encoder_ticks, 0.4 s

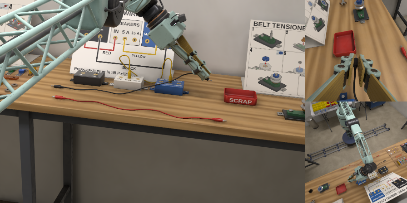R joints 5 81 23 -47 77 -66, 1145 -332 111, 1 -72 -70, -95 21 -22, 10. Torso joints 170. Camera -377 -323 586, 92 10 -37, 14 -99 7
2101,2964,2306,1514,2926,1297,10,170

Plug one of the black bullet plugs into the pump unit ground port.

2118,2947,2246,1652,2964,1381,0,170
